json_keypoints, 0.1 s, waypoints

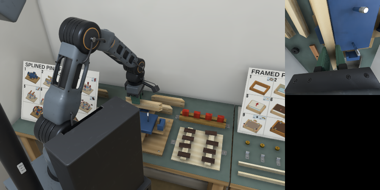R 104 -415 143, 0 0 -100, -39 92 0, 17. Base. Camera -544 239 882, 54 -58 -61, -75 -66 -4
{"arm": {"points": [104.1, -414.2, 263.1, 111.3, -432.0, 143.2, 96.7, -397.5, 143.0]}, "base": [0.0, 0.0, 0.000]}

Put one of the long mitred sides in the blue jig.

{"arm": {"points": [105.8, -412.2, 239.0, 109.6, -422.2, 119.1, 101.8, -403.8, 119.0]}, "base": [0.0, 0.0, 0.001]}
